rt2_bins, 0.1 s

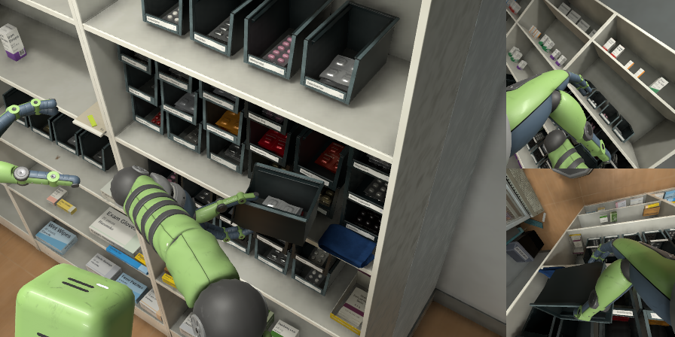R 523 198 108, 74 -66 -11, -2 14 -99, 94, tips 16 -11 145, 23 98 144, 6 100 144. L 252 324 463, 86 -50 -12, -51 -83 -20, 118, tips 15 27 141, 23 -110 144, 6 -110 144. Camera -89 -289 1086, 54 41 -74, 57 -82 -4

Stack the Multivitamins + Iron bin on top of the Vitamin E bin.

0 125 124 136 128 128 142 84 128 128 128 128 128 128 128 128 128 128 128 128 128 128 128 0 128 128 128 128 128 128 128 128 128
